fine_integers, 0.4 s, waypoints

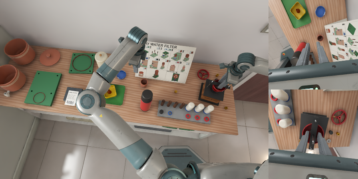R 589 -176 870, 0 0 -100, 94 -33 0, 32. L 632 356 1000, 0 0 -100, 94 -33 0, 25. Base. Camera 140 375 1827, 40 0 -92, -1 -100 0
58878,-17622,87008,25613,18141,21,3152,63192,35601,99986,-25654,-18124,25,2472,0,0,0

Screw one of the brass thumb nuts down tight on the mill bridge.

58889,-17615,88059,25584,18143,-1,3140,63191,35593,99986,-25643,-18115,12,2472,-4,6,-1
